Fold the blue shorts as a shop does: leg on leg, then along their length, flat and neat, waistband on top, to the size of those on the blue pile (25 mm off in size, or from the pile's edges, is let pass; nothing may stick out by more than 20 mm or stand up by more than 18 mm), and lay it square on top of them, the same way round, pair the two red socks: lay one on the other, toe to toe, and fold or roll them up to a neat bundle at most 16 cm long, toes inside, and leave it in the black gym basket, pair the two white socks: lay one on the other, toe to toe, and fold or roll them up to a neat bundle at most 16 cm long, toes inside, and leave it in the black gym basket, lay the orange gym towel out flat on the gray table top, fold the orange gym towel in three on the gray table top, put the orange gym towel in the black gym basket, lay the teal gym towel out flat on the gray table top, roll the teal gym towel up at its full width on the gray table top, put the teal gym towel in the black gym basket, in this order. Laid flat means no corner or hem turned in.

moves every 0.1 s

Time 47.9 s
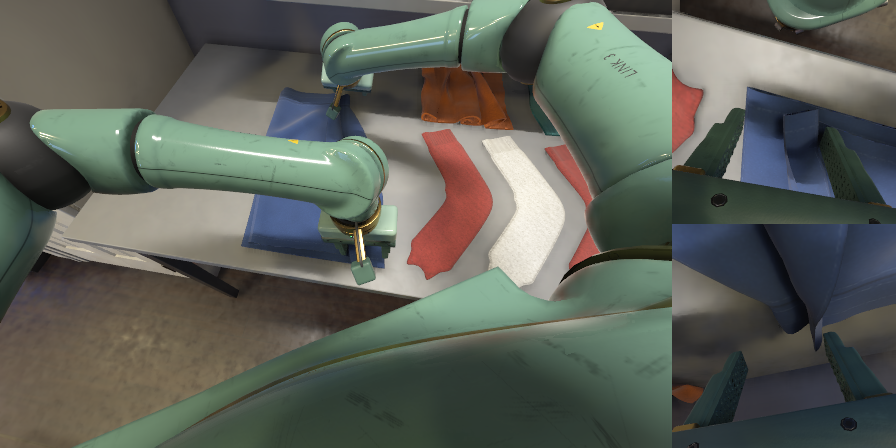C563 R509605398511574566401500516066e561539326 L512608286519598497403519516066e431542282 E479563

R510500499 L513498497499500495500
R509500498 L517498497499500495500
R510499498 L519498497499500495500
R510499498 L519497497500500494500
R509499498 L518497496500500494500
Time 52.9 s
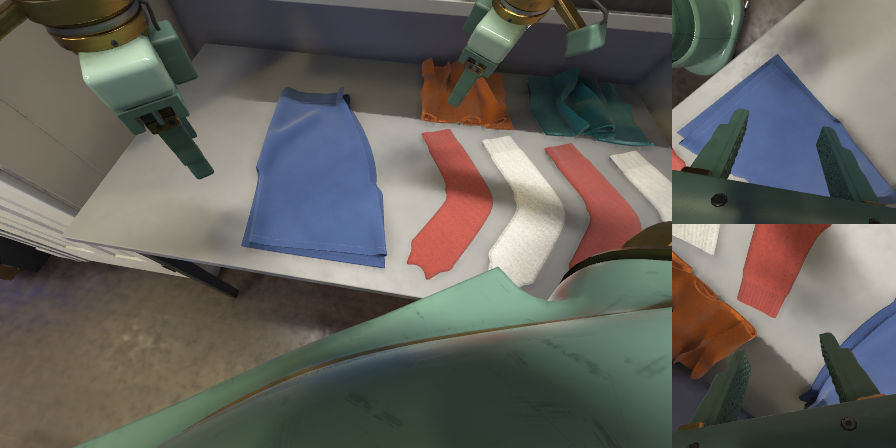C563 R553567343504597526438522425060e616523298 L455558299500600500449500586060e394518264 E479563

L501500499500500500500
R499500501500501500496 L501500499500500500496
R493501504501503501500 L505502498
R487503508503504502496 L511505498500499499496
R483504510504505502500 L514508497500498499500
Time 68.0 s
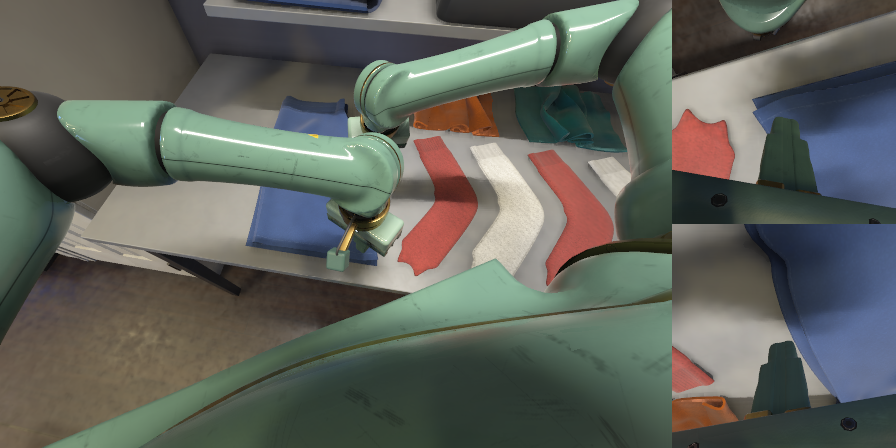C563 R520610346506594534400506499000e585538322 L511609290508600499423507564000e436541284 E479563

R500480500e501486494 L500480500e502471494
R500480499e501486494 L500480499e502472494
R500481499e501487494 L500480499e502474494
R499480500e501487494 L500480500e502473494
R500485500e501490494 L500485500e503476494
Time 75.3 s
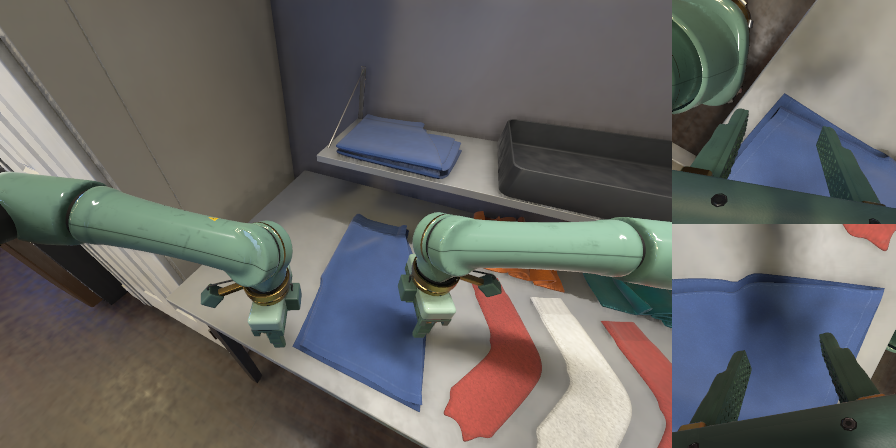C543 R537619302500600500500500400060e606555286 L472619299500600500499500600060e403541293 E500543

B523517464
B525518462
B526519461
B527519459
B527519458
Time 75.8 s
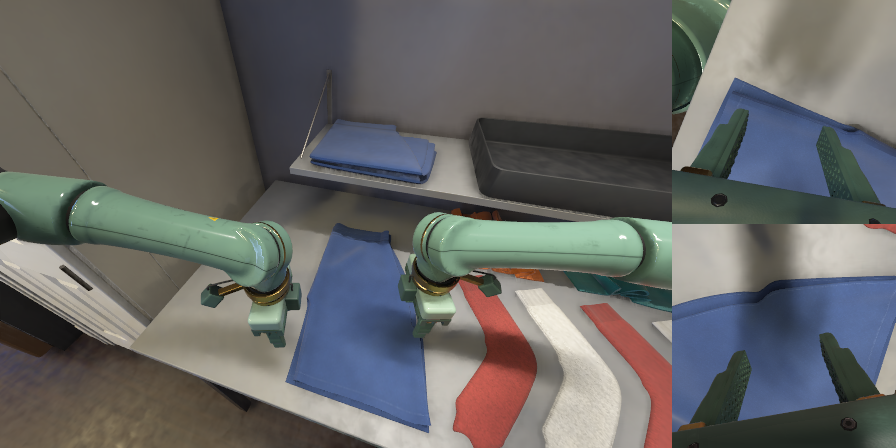C543 R537619302501600500500500400060e607555285 L472619299500600500499500600060e404541292 E500543

B527520458
B527519459
B527519460
B525518462
B523517464
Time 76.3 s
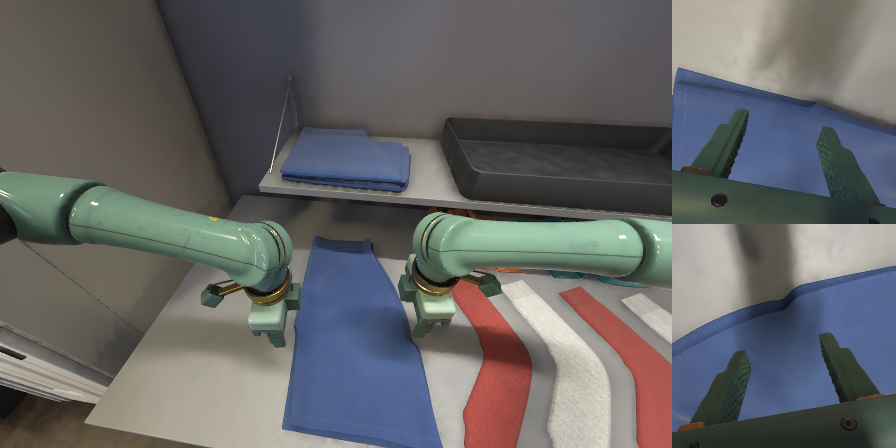C543 R538619302501600500500500400060e607555285 L472619299500600500499500600060e404541292 E500543

B522516467
B520515469
B517513473
B515511478
B512508482
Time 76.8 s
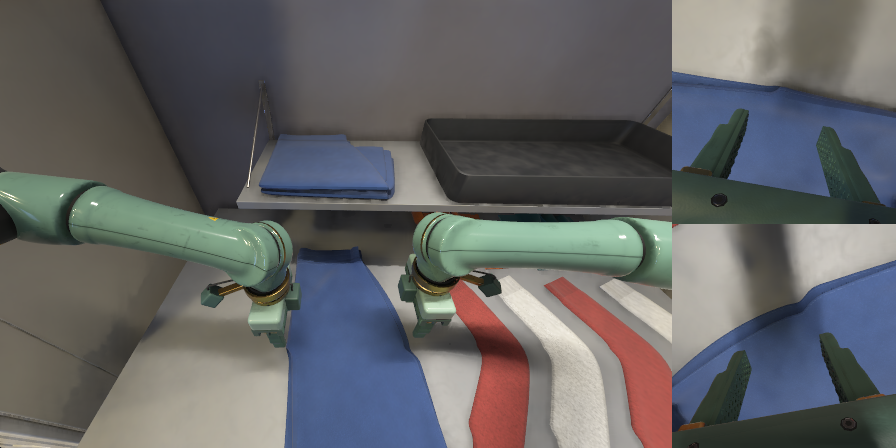C543 R537619302501600500500500400060e607555285 L472619299500600500499500600060e404541294 E500543

R500499499 B508506486
B505504492
R500499498500499500500
hold
hold
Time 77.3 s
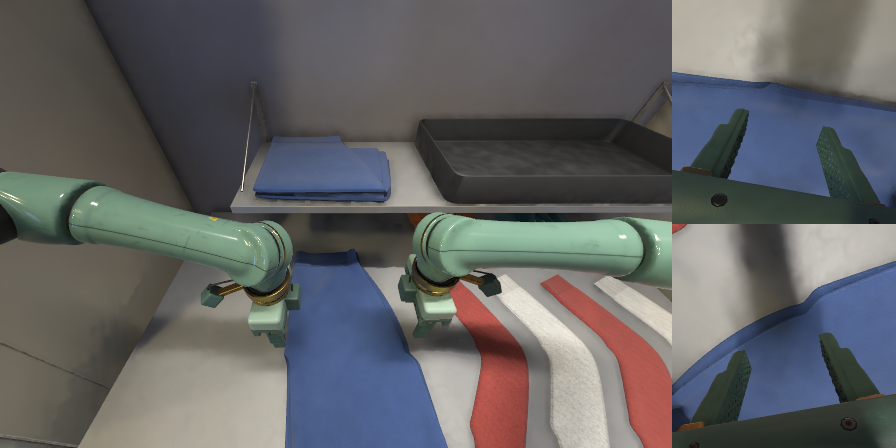C543 R537619302500600500501500400060e607555285 L472619299500600500499500600060e404541295 E500543

hold
hold
R496506499 L501507499
R492514498 L503514499
R490520498 L505520500
R489523498 L505524500
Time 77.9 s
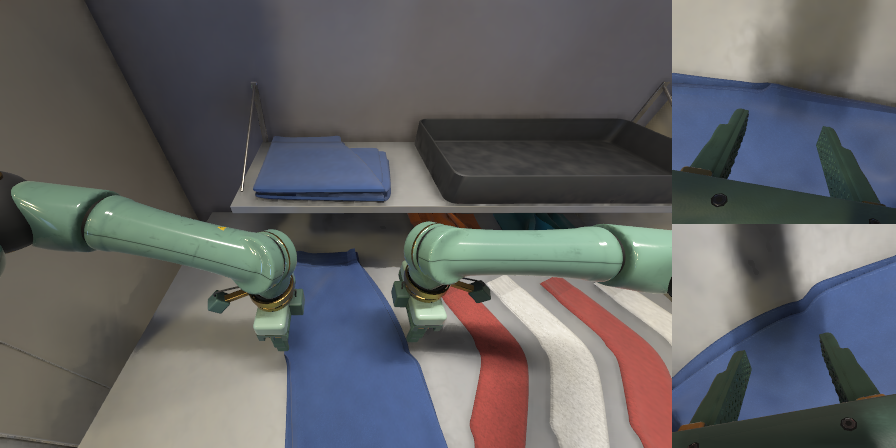C543 R535625301501600500501500400060e604558286 L474625299500600500499500600060e406545296 E500543

R489525498 L504526499
R491527499 L503527499
R493528499500500501500 L502527499
R496526499 L502524499
R498522499 L501520499
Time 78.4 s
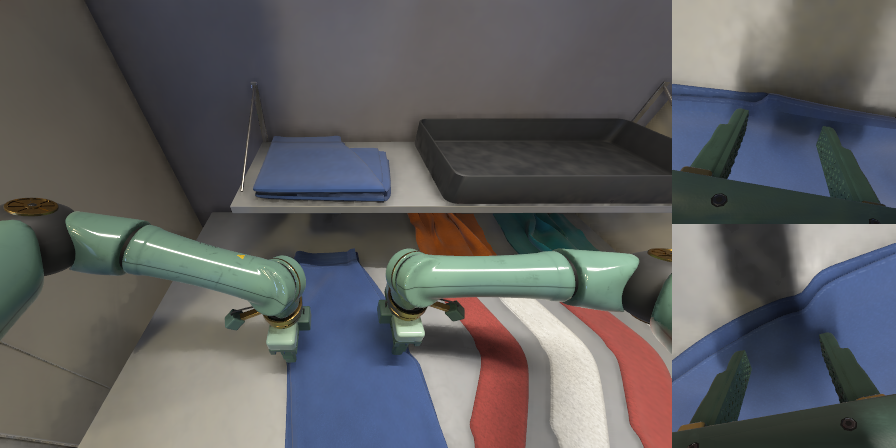C543 R530639301500600500501500400060e599568287 L475639299500600500499500600060e409556296 E500543

R498517499 L500516500
R499509500 L500509500
L500503499
hold
hold
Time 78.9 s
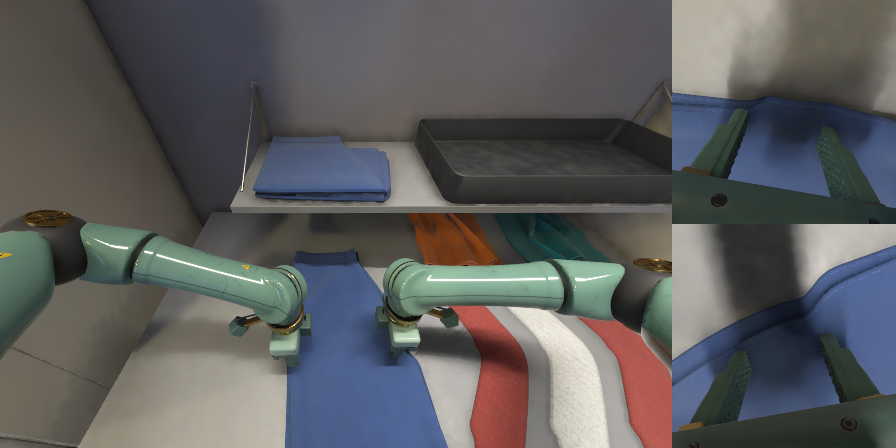C543 R530644301500600500501500400060e598571286 L475644299500600500499500600060e410559296 E500543

hold
R500501499 L500501500
R500502499 L500502500
R500503500 L500502500
R500503500 L500502499
R500503500 L500502499
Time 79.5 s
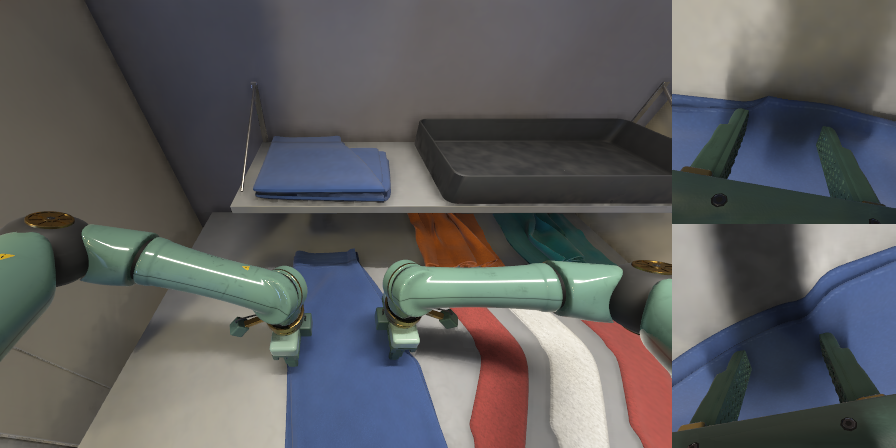C543 R530646301500600500501500400060e598572286 L475645299500600500499500600060e410560296 E500543

R500503500500500500493 L500502499500500500493
R500503500
L500502499
L500503499
R500503500500500500495 L500503499499500500495
